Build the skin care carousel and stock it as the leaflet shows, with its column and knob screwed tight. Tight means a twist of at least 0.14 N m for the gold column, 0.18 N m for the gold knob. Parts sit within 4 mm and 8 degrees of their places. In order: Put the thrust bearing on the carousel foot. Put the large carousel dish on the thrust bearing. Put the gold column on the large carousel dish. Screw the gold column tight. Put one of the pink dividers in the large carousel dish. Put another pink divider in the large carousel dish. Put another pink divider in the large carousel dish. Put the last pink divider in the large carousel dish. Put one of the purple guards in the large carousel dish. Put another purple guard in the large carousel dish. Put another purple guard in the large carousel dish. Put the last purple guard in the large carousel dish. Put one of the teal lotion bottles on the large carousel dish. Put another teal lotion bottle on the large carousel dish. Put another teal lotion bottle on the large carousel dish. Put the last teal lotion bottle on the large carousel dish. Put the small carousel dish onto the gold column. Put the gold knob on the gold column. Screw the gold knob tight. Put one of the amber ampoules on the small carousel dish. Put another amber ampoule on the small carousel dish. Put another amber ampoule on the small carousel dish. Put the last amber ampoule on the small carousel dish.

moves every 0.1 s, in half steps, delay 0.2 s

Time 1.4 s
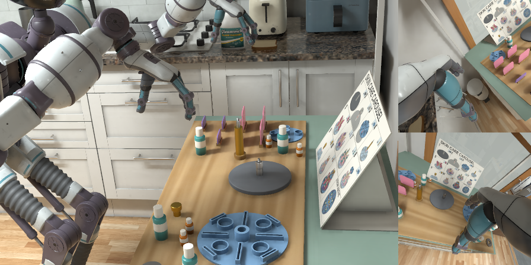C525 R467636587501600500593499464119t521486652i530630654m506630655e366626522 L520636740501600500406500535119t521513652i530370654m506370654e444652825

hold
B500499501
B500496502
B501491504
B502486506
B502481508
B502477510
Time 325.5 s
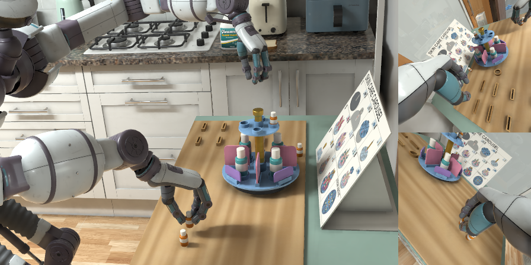C525 R480687537506600501598494518011t522541653i534571654m509573654e364613457 L533648673501600501443500582023t522464653i534420655m509420654e431602765

R500500500
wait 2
R506476504
R513448515e513474506
R527426531499502498500 L500500500
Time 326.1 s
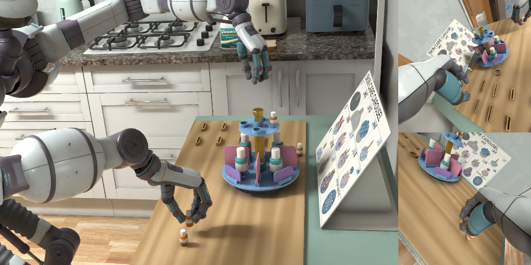C525 R480686537506600501598494518011t522541653i534571654m509573654e364613457 L533648673501600501443500582023t522464653i534420655m509420654e431602765

R541420545499506498500
R553420556500506500500
R561424562500506500500
R565428567500506500500e589450546
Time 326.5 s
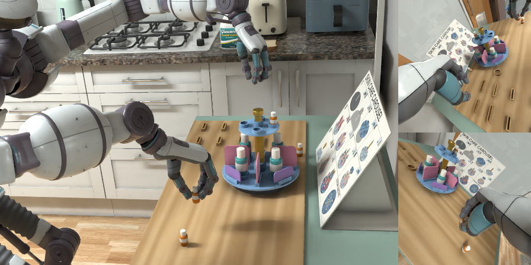C525 R486671544507600501599493516011t522541653i534571654m509573654e370607460 L533648673501600501443500582023t522464653i534420655m509420654e431602765

R564434571499506498500e589448552
R567436575499508498500e585452554
R569442574499508498500e585458560
R572448575499508498500e585464564
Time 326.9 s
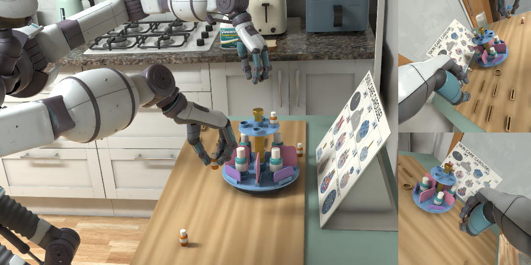C525 R499656558507600501599493511011t522541653i534571654m509573654e388597468 L533648673501600501443500582023t522464653i534420655m509420654e431602765

R572452575499508498500e579466566
R570458576501506497500e573468568
R566466571501506496500
R558478561499506496500t499508498i500497499m500495498
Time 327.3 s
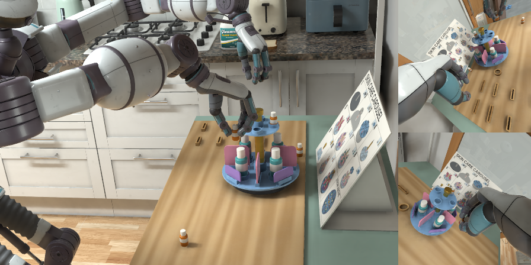C525 R514645574507600501600493505011t522541653i534572654m509573654e406589482 L533648673501600501443500582023t522464653i534420655m509420654e431602765

R546492550499506498500t499509498i499496499
R532508533
R519520519
hold
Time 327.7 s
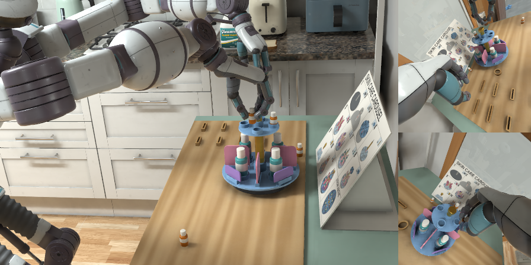C525 R524642586508600501600492502010t521542653i534571654m509573654e419585496 L533648673501600501443500582023t522464653i534420655m509420654e431602765

R500508500
hold
R500500500499500498500
hold
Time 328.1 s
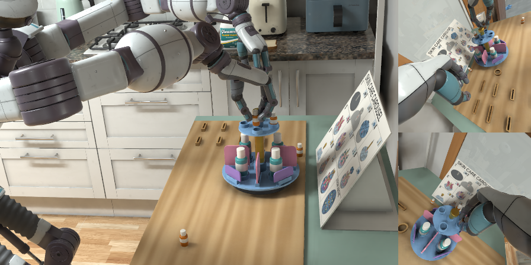C525 R526644588508600501600492501010t521542653i533571654m509573654e421586498 L533648673501600501443500582023t522464653i534420655m509420654e431602765

hold
hold
R502504499501500502500
R504508501501500504500
R504510501
